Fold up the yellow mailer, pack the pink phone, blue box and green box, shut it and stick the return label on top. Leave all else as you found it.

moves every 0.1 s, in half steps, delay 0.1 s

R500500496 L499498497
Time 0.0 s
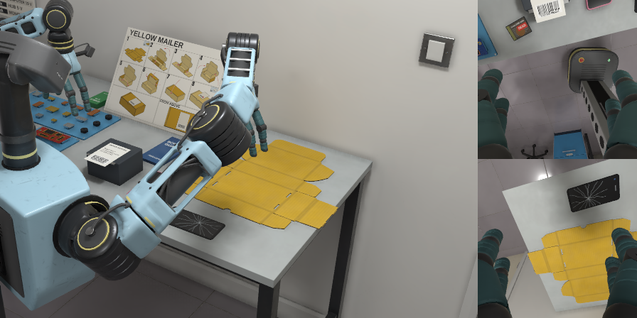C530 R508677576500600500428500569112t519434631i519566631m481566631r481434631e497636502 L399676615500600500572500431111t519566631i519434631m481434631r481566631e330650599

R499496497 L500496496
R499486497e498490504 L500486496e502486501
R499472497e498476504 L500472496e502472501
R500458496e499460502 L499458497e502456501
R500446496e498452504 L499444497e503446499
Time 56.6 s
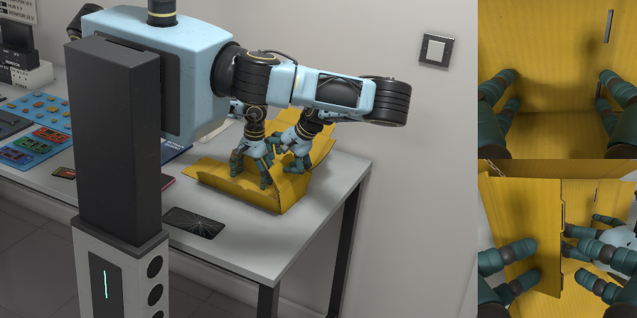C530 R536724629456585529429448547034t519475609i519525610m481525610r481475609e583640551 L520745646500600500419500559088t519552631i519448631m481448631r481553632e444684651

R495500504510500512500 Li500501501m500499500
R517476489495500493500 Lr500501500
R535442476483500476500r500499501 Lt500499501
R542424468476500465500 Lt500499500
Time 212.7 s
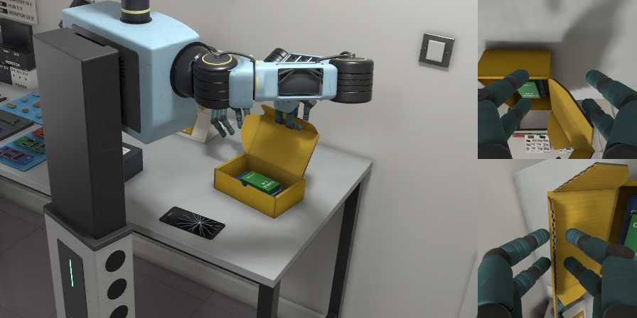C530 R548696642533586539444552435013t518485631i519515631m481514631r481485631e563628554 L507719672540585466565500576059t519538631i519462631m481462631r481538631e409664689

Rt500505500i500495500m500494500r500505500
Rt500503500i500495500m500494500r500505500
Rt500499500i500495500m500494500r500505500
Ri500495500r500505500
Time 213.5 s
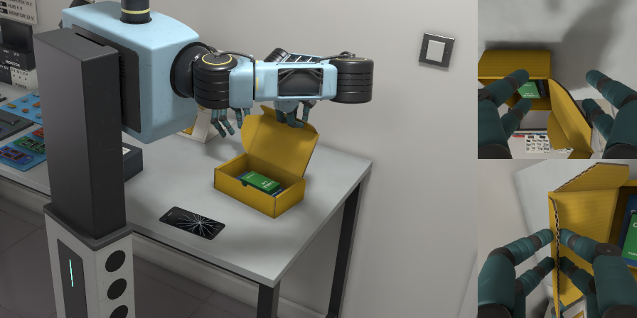C530 R548696642533586539444552435000t518491630i519505630m481505631r481491631e563628554 L507719672540585466565500576059t519538631i519462631m481462631r481538631e409664689

Rt500528481i500462465m500459462r500542464
Rt500527482i500462465
Rr500541465
Rt500526483
hold
L497498496
L491492491
L484486483
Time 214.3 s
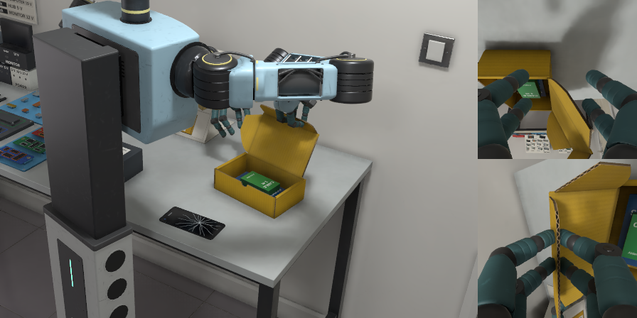C530 R548695642533586540444552435000t518493629i519505630m481505631r481493630e563628554 L507718671540585466565500576059t519538631i519462631m481462631r481538631e408664689

L480480474
L482476466
L489474456
L497476449
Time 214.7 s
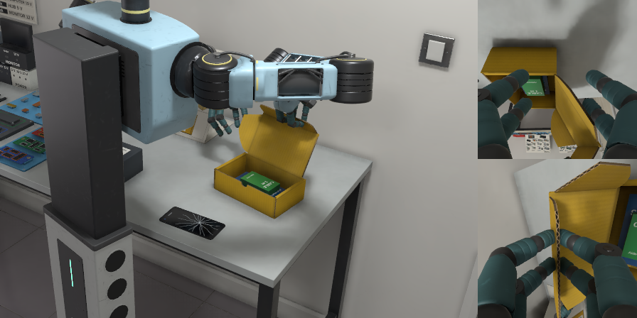C530 R548695642533586540444552435000t518492629i519505630m481505631r481493630e563628554 L504715667540585466564500577059t519538631i519462631m481462631r481539631e406663689

L510480447500502500500
L519484447
L527490453
L532494460
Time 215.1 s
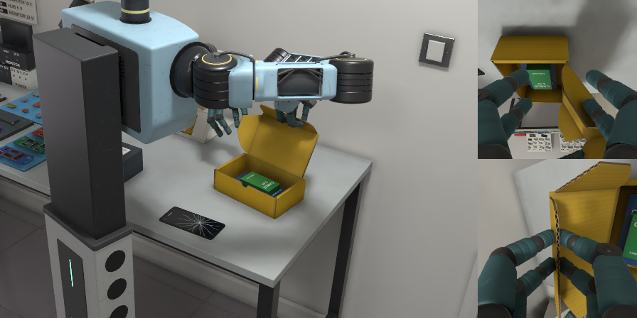C530 R548695642533586540445552435000t518492629i519505630m481505631r481493630e563628553 L506712659540585466564500576059t519538631i519462631m481462631r481538631e409663689

L537500468r500499501
L539504473
L537506481
L533508488
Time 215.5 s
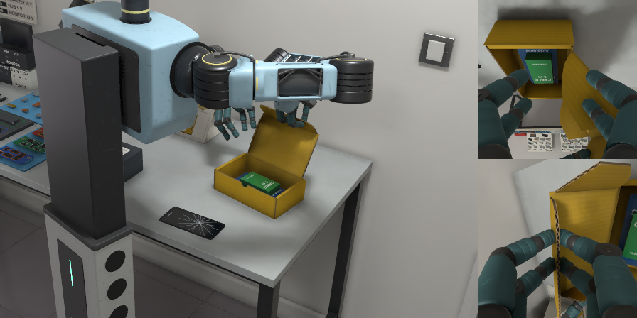C530 R549695642533586540444552435000t518492629i519505630m481505631r481493630e563628553 L512712654540585466565500576059t519538631i519462631m481462631r481537631e416665687

L523506494
L513504498r500502500
L504502500r500503500
Lr500504500
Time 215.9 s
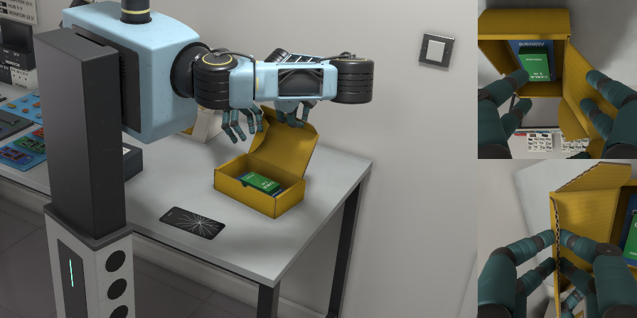C530 R549696642533586540444552435000t518492629i519505630m481505631r481493630e563628554 L516713653540585466565500576059t519538631i519462631m481462631r481535631e419666687

hold
L496498500r500505500
L480494503r500506500
L462488507r500506500
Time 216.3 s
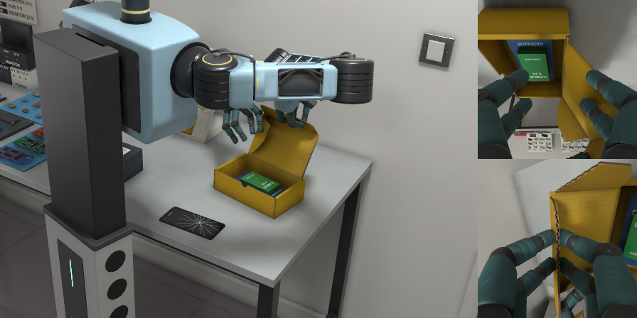C530 R549696642533586540444552435000t518492629i519505630m481505631r481493630e563628554 L516713653540585466565500576059t519538631i519462631m481462631r481535631e418666687

L450490519r500506500
L446492530
L447500545
L450506553r500501500
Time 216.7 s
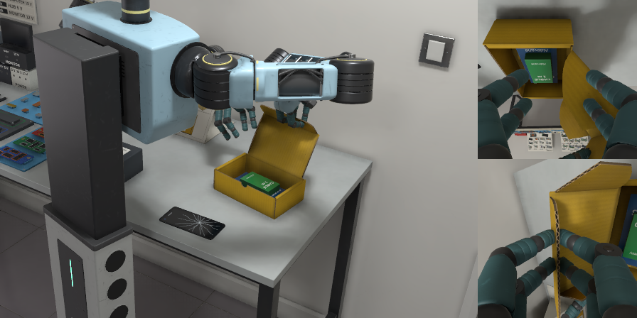C530 R548696642533586540444552435000t518492629i519505630m481505631r481493630e563628554 L508712657540585466565499576059t519538631i519462631m481462631r481541631e409664689

L464506542r500498500
Lr500497500
hold
hold
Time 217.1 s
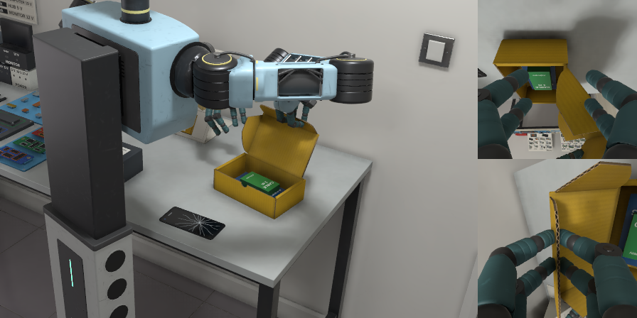C530 R548695642533586540444552435000t518492629i519505630m481505631r481493630e563628554 L503713663540585466565500576059t519538631i519462631m481462631r481540631e404662689

hold
hold
Rt500514493i500478486m500475484r500524486 L498498512499510502500t500495500i500505500m500505500r500495500
R498498499t499500500i500500499m500501500r500501500 L500494525500520504500
R496492495t500498500i500502500m500502500r500498500 L510490532499532506500t500495500i500505500m500505500r500495500
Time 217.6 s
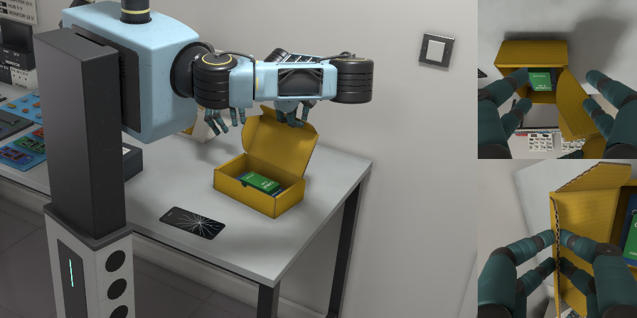C530 R548695642533586540444552435000t518492629i519505630m481505631r481492630e563628554 L503713664539585465567501574056t519536631i519464631m481464631r481537631e406662689

R497484489t500496500i500504500m500504500r500496500 L524486531501538507500t500496500i500505500m500505500r500495500
R516468465t501489501i500512500m500514500r500489500 L533486527500542509500i500505500m500505500r500495500
R541456438499498502500t500477501i500525500m500526499r500477500 L539486525500544509500t500488498i500519496m500519496r500481496
R570464422491488513500t500483501i500521500m500521499r500481500 L541486521500546509500t500495500i500507499m500507499r500493499
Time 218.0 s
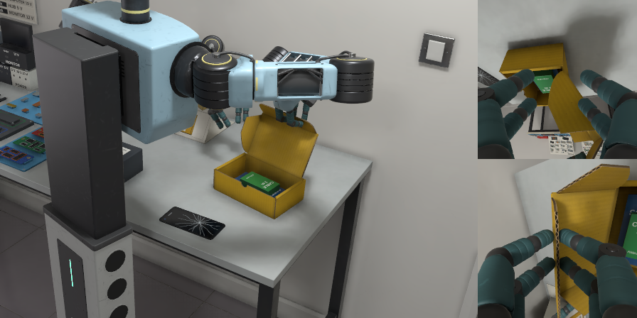C530 R549692639533586539444552435011t518485630i519512630m481513631r481486631e563627547 L506711670526586457581504558045t519531631i519469631m481469631r481531631e417661690

R586484418483474527500i500514500m500513499r500487500 L543484521500546509500t500501500i500498500m500498500r500501500
R589508429473458542500i500505500m500504500 L547484518503544508500
R583522444469446554500r500499500 L550486517501542507500
R573532464467440562500 L547488509502532505500
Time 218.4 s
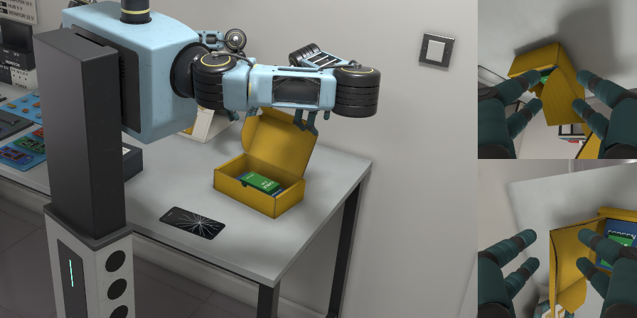C530 R563691626513593533449535422043t518470631i519530631m481530631r481470631e562627532 L514709673510587451593509535041t519529631i519472630m481472630r481528631e435657687

R561540482467438564500 L540490501501520503500
R546548506467440562500 L524494497
R532556526469442558500 L509496496502502501500
R510560541476454546500
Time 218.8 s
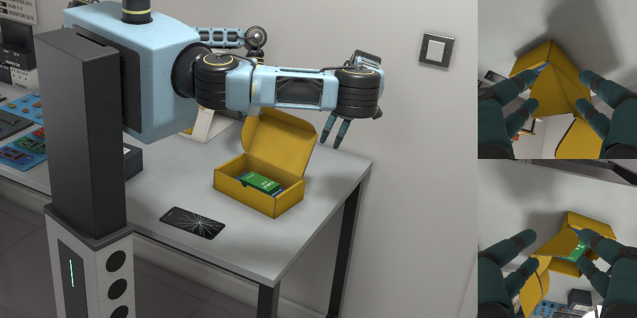C530 R573698623470595511473502404043t518470631i519530631m481530631r481470631e563631550 L520707674502587451597511523043t519530631i519470631m481470631r481530631e444654683

R488560548483466532500
R478546538491480518500
R483526520 L496498498
hold
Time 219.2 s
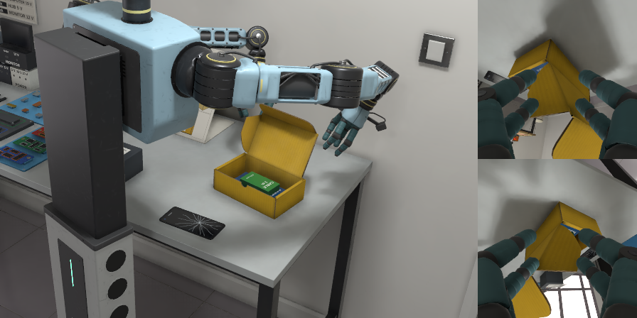C530 R572707630451587494493489401043t518470631i519530631m481530631r481470631e559639570 L520707674502587451597511523043t519530631i519470631m481470631r481530631e444654683

hold
hold
hold
hold
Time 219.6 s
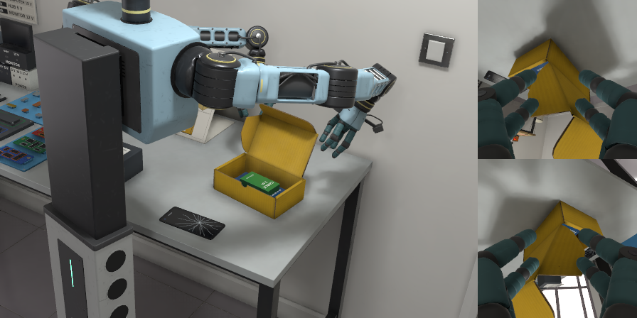C530 R571708630451587493494489401043t518470631i519530631m481530631r481470631e558639571 L520707674502587451597511523043t519530631i519470631m481470631r481530631e444654683

hold
R496498500 L496500500
R494496499
hold
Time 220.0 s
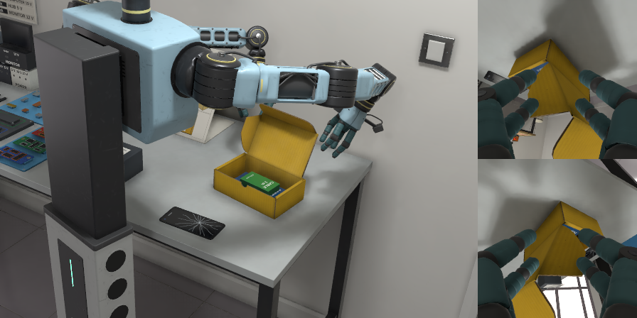C530 R571708630451587493494489401043t518470631i519530631m481530631r481470631e558639571 L520707674502587451597511523043t519530631i519470631m481470631r481530631e444654683

hold
hold
R484500505501500498500 L503498486501500498500
R470502509504500497500 L508500472504498497500
R464500508505500494500 L507500465505498494500
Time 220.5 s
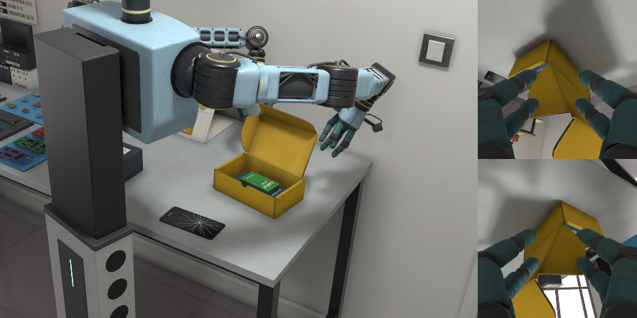C530 R570708631452587494494489401043t518470631i519530631m481530631r481470631e559639570 L521708673502587451597511524043t519530631i519470631m481470631r481530631e444654683

R463498501508500493500 L503500468508498493500
R464496495511500492500 L498498470509500491500
R462498491514500491500 L494498468513500489500
R451500481515500488500e515482438 L486500450515500488500
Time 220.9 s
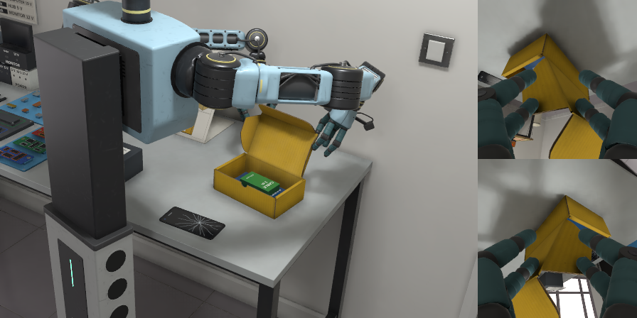C530 R564708631456590498493494400043t518470631i519530631m481530631r481470631e561637563 L522708668506590456597506525043t519530631i519470631m481470631r481530631e441656684

R437502469516500486500 L478504434516500486500
R430508457520500483500 L467510426520500483500
R432516449524500481500m500499500 L458518430522500480500
R439526448526500480500 L457526437525500477500
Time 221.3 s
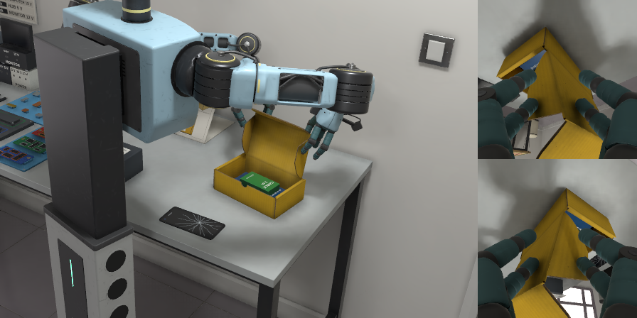C530 R555709627464593507493505400043t518470631i519530631m481530631r481470631e563634548 L518709658513593466597495525043t519530631i519470631m481469631r481530631e433658687

R448530452526500480500 L463532442525502479500m500501501
R465524468520498488500 L477524458517502484500
L487514477
L495504493502500496500
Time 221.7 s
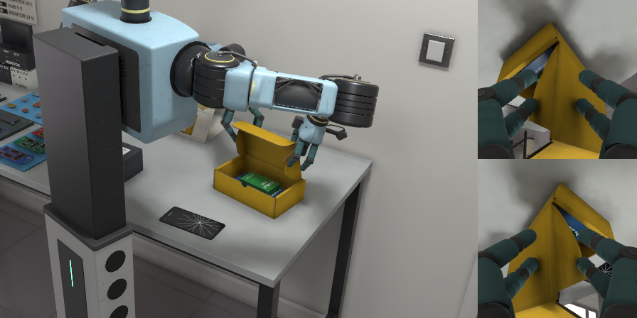C530 R548714620474594520495519402043t518470631i519530631m481530631r481470631e562635537 L513713649524595478596481523043t519530631i519470631m481469631r481530631e428661687

R496502500500500500500 Lm500502500
hold
hold
R496498498
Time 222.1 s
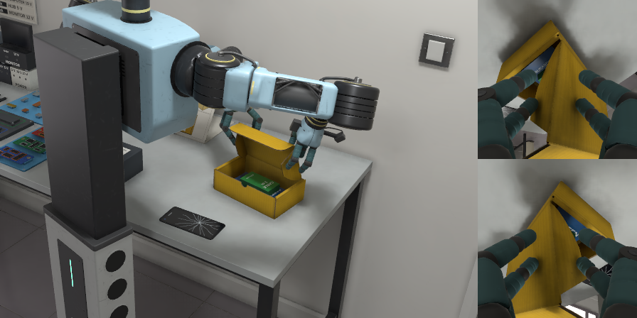C530 R548714620474594521495520402043t518470631i519530631m481530631r481469631e562635536 L513714649525594478595480523043t519530631i519470631m481470632r481530631e427661687

R494504495502500496500 L496504495504500497500
R489514487509500491500 L490514488508500493500
R484524483514500487500 L484524483514500487500m500502499
R482528479517500484500r500502500 L482528479517498484500
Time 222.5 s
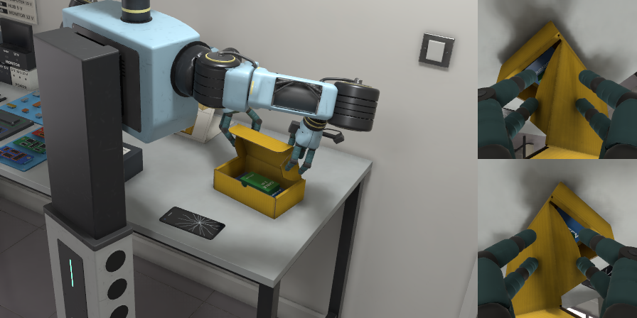C530 R547716618477594524495524403043t518470631i519530631m481530631r481469631e562635534 L512716648528594482595477522043t519530631i519470631m481470632r481530631e426661687

R485530481516500486500 L480530483517498484500
R489530483516500486500 L481530488516500486500
R492530485515500488500m500499500 L480530496515500488500
R497528485514500487500r500503500 L479528500515500490500
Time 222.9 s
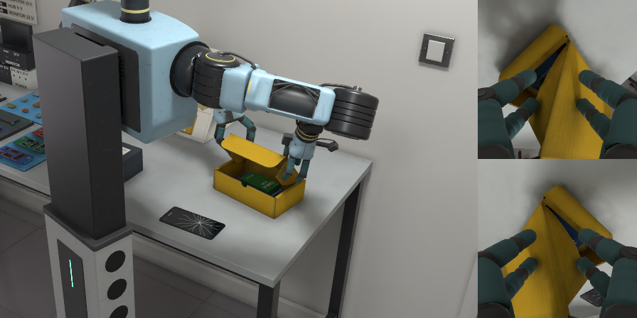C530 R545721616485593533498534406043t518470631i519530631m481530631r481468631e560637528 L509721646536593491592467519043t519530631i519470631m481470631r481531631e422664687

R499522488512498490500r500504500 L480520503512500490500
L486512502
R500506496r500505500
L498502499r500498500
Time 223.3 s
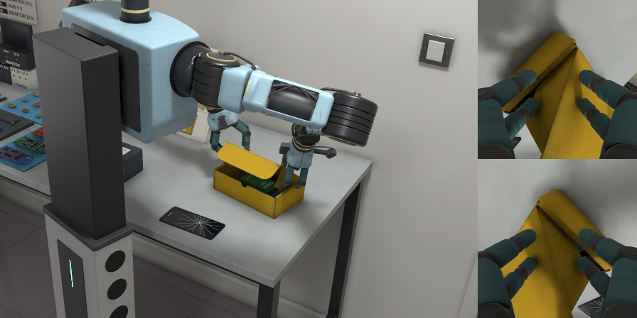C530 R545723614488592538500539408043t518470631i519530631m481530631r481468631e560638526 L507723647540592496591462517043t519530631i519470631m481470631r481532631e420665687

Rr500506500
Lr500497500
Rr500507500
Lm500501500
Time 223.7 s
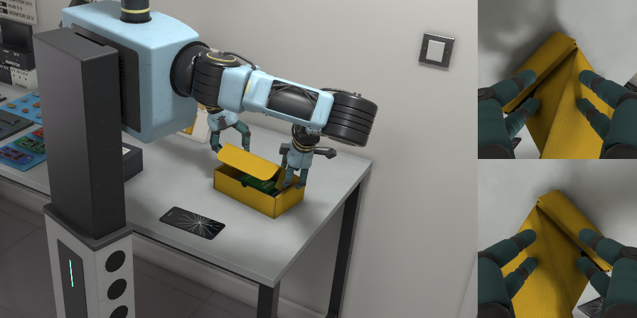C530 R545723614488591539500539408043t518470631i519530631m481530631r481468632e559638526 L507724647539592496591462517043t519530631i519470631m481470631r481531631e420665687

hold
Rr500507499 Lm500500501
Lr500497500
hold
Rr500507498 Lm500501500
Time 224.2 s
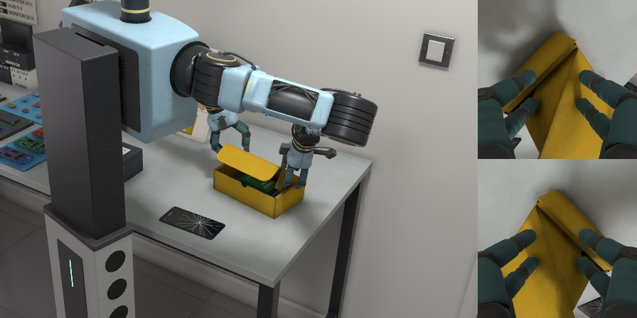C530 R545724614488591539500539408043t518470631i519530631m481530631r481469632e560638526 L507724647539592496591462517043t519530631i519470631m481470632r481530631e420665687

hold
R498500499 Lm500501499
hold
R500494496498504499500t500497500i500503500m500502500r500503499
R511468483496516498500r500502500 Lr500499499
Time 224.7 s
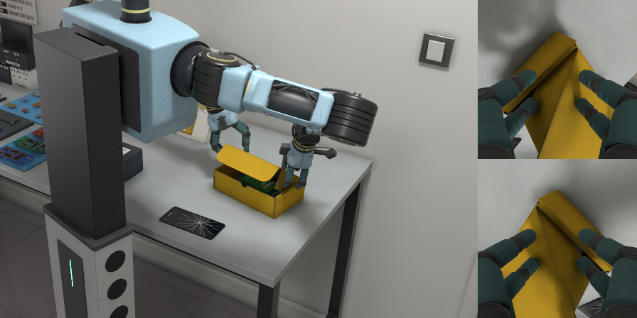C530 R545724614488592538499538408044t518470631i519530631m481530631r481471631e560638526 L507724647539592496591462517043t519530631i519470631m481470631r481529631e420665687

R520438466493530496500m500503500r500501500
R507418447488548496500r500498500 L499500497m500501500
R484416435484560496500r500496500
R459426440482570495500r500495500
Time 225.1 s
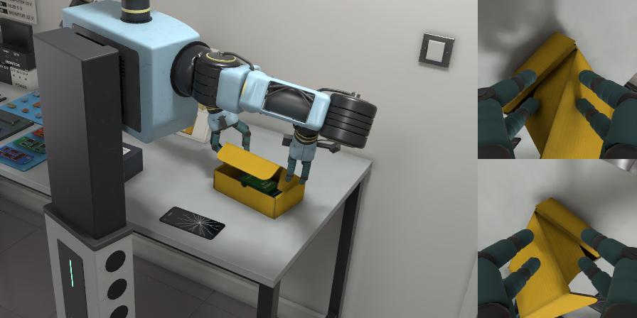C530 R547712607498594535479533408049t518468631i519533631m481533631r481471631e556634516 L507723646539592496591462517043t519530631i519470631m481470631r481530631e420665687

R439442457480572494500
R423474491482566495500e531498566 Lr500498500
R412502526485554494500
R407520553488538496500
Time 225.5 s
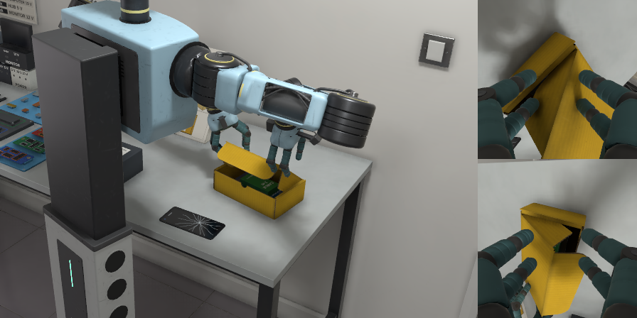C530 R536706603512596523446526420049t518468631i519533631m481533631r481467631e559634522 L507723646539592496591462517043t519530631i519470631m481470631r481530631e420666687

R407526564492524498500 L502496505500504500500
R427536557494512503500 L519480528501520503500r500498500
R454544541495504504500 L542462554503540504500r500498501
R477536522497502505500 L578462566503564506500m500499500
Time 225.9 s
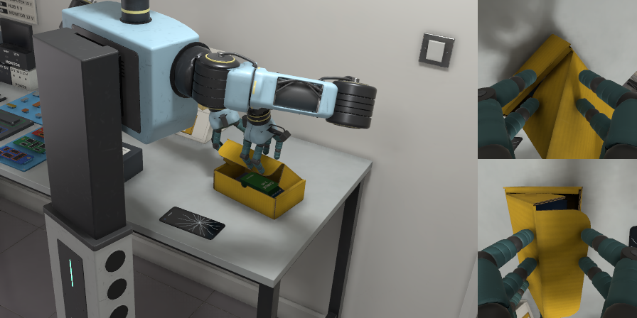C530 R524712612515597517438522425049t518467631i519533631m481533631r481467631e563639546 L510721650538592493592463509043t519530631i519470631m481470631r481529631e421663688

R491522509498500504500t500500501r500500501 L609476559505582507500r500501500
L628502531503588506500
Rm500499500 L632524499504584505500
L618552465503572504500r500501500
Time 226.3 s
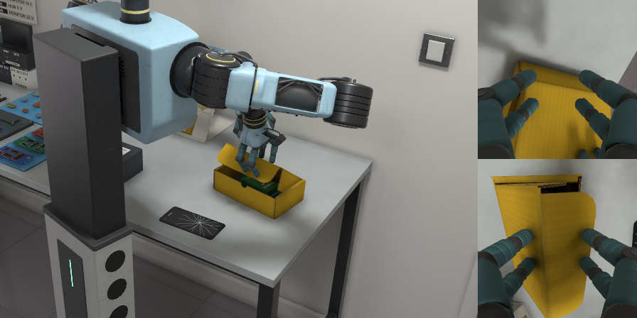C530 R523715614513598516437521425050t518467631i519533631m481534631r481467631e563640548 L529720657526594479588468465043t519530631i519470631m481470631r481530631e440658684

Rt501500500 L597574445504558502500
L557588447504538500500
L524588463
Rr500501500 L500564482
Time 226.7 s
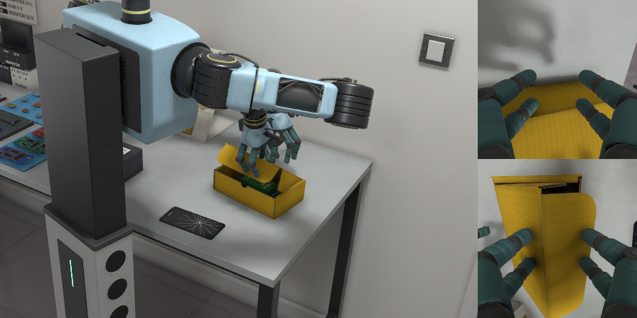C530 R523715613513598516438521425050t519467631i519533631m481533631r481466631e563640548 L542733649518595473576469442043t519530631i519470631m481470631r481530631e458661667

hold
Rm500499500 L494512499501500498500
hold
Rt499501500
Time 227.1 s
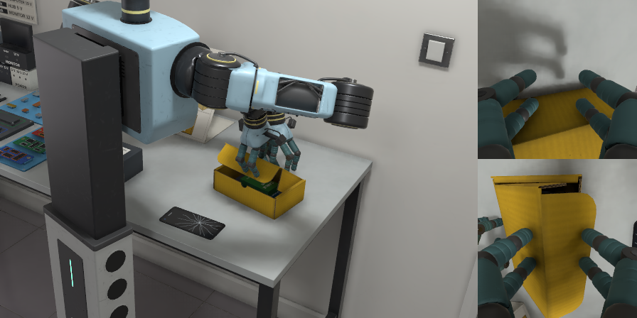C530 R523715613513598516438521425050t519466631i519533631m481533631r481466631e563640548 L542738648519595474575469441043t519530631i519470631m481470631r481530631e458662665

hold
L496498495
Rt500501499r500502499 L490498488
R503502504 L488500485
R511508513497500501500
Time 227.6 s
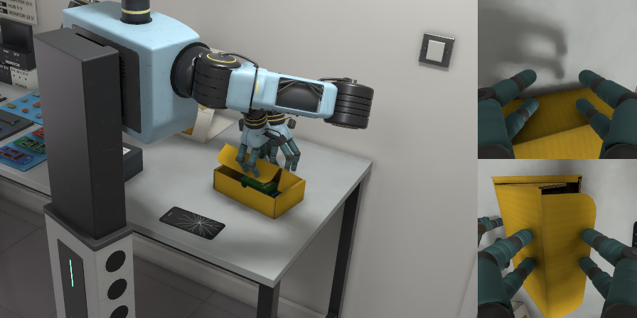C530 R523715613513598516438521425050t518467631i519533631m481533631r481467631e563640548 L541738647519595474575469441043t519530631i519470631m481470631r481530631e457663666

R517514520496500503500
R519522524494500503500
R517524523492500507500e499502520
R518522521488500510500t500500501m500497500r500500501e499498524
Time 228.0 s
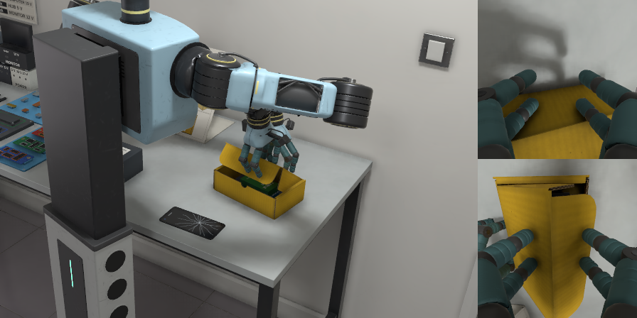C530 R526717616511598514437518424050t519467630i519534631m481534631r481468630e562641550 L540738646519595474575469441043t519530631i519470631m481470631r481530631e457663666

R514520516r500499501
R507520508500500500500t500500501i500498501 Lm500501500
R498520499509500491500m500496499
R491522491516500486500i500497500
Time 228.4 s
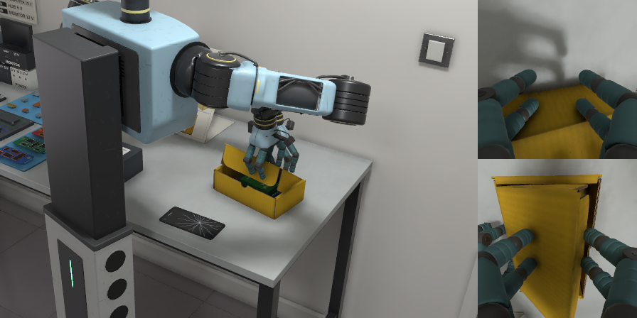C530 R528721619508599510437513424052t519467631i519535631m481535631r481467631e562641552 L540738646519595474575469441043t519530631i519470631m481470631r481530631e457663666

R489520487519500485500i500496500m500495499
R489520487516500486500
R489518487515500490500
R487516486511500492500
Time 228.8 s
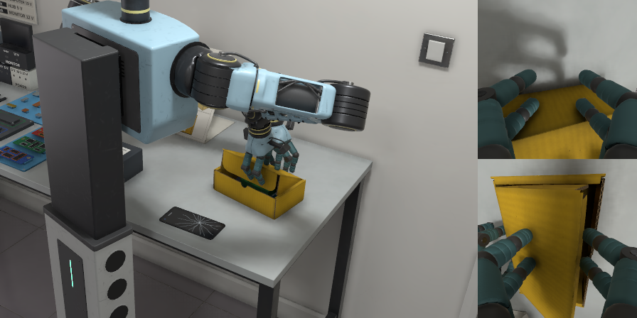C530 R527724617517597520438526426051t519466631i519533631m481533631r481466631e562644550 L540738646519595474575469441043t519530631i519470631m481470631r481530631e457663666

R489512487507500495500r500502500
R489508490i500496500
Rt500507498i500491498m500492499r500510498
Rr500511498
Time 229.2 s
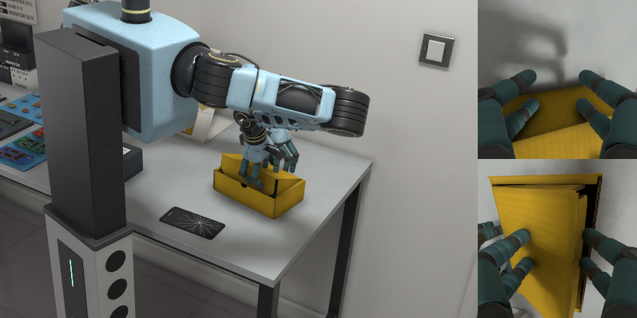C530 R526725616520595524439531427053t519464632i519533632m481533631r481464632e562645549 L540738646519595474575469441043t519530631i519470631m481470631r481530631e457663666

Rt500508499
Rt500505500
hold
hold
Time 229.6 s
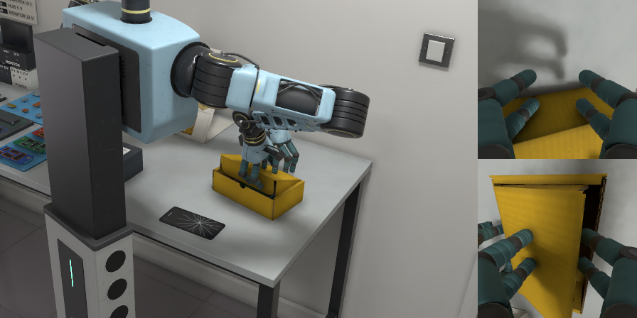C530 R526725616520595524439531427046t519467631i519530631m481529631r481467630e562645549 L540738646519595474575469441043t519530631i519470631m481470631r481530631e457663666

R489502492487506511500t500503500i500496500m500497500r500506500
R483504484475510521500t500502500i500498500m500498500r500504500
R483508484466510530500t500501500i500499500m500499500r500503500
R488514489465506532500i500501500m500500499r500502500e500490525 L496490503
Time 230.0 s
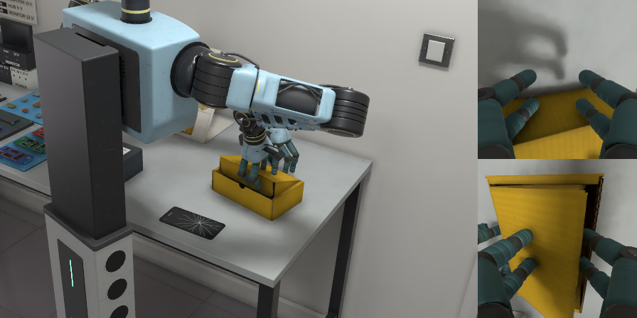C530 R524726614515598517435522427047t519467631i519530631m481530631r481467631e562645550 L540738646519595474575469441043t519530631i519470631m481470631r481530631e457663666

R492520494469502529500t500501500i500499500m500500499r500502500e499494529 L494454515
R493522496475500523500t500504500i500496500m500496500r500505500e499500524 L486414531499498497500
R495518497483500516500t500509499i500488498m500488498r500512499 L456404549497496492500
R496514500t500509499i500488498r500512499 L418418561495492488500m500499500
